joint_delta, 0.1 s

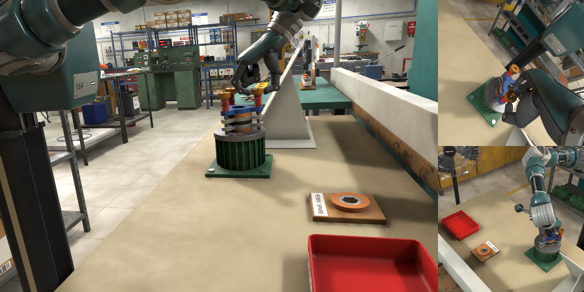R joints 109 13 -116 62 137 -112 -144, 529 -57 167, -1 0 -100, -99 -16 1, 16, tips 17 26 107, 17 67 108, 6 45 63, -10 42 56, -22 42 51. Torso joints 609. Base. Camera 484 -772 264, -6 96 -28, 100 5 -7

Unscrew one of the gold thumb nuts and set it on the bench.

R501573506531583617750506t500496500i499504500m500499505r500500503l501500500 B500500500
